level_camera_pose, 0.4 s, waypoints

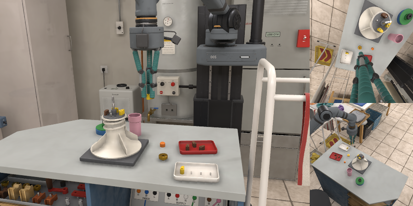R -25 203 821, 0 100 0, -77 0 64, 14. Camera 436, -1 28 96, 100 2 0
R494551455500600500423500564014

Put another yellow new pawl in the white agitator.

R472546464500600500467500594010
